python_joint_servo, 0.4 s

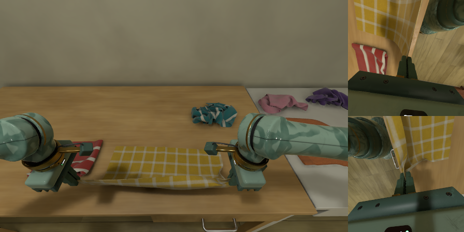R joints 72 48 -81 136 113 -118 36, 315 -167 973, 0 0 -100, 100 -1 0, 3. L joints 81 73 -90 138 107 -101 7, 313 285 973, 0 0 -100, -100 -1 0, 2. Torso joints 369. Base. Head 0 45. Camera 137 0 1409, 71 0 -71, 0 -100 0
right.servo_j([1.257, 0.831, -1.406, 2.380, 1.967, -2.052, 0.637])
right.gripper.move(0.003)
left.servo_j([1.410, 1.282, -1.572, 2.413, 1.875, -1.762, 0.126])
left.gripper.move(0.002)
torso.move(0.369)
base.move(0.000, 0.000, 0.000)
head.move(0.000, 0.784)

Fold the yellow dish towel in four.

right.servo_j([1.239, 0.901, -1.381, 2.324, 1.998, -2.006, 0.611])
right.gripper.move(0.006)
left.servo_j([1.428, 1.155, -1.576, 2.287, 1.966, -1.804, 0.114])
left.gripper.move(0.003)
head.move(-0.001, 0.785)
